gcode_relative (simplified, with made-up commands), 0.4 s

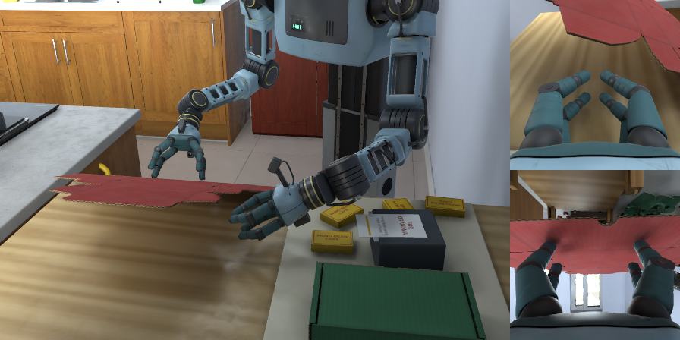R 469 -152 11, 72 51 -47, -59 81 -1, 107, tips 18 -61 131, 19 62 131, -19 60 131, -19 -60 131. L 591 208 58, 56 -69 -45, -80 -59 -9, 12, tips 19 14 131, 19 -14 131, -19 -14 131, -19 15 131. Base. Camera 1214 876 616, -63 -64 -44, -70 72 -3

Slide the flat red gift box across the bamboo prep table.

T1 G91 G1 X0.0 Y0.0 Z0.0 A0.0 B0.0 C0.0 S106.0
T2 G91 G1 X14.4 Y-20.3 Z-8.1 A-1.8 B-1.2 C0.0 S12.6
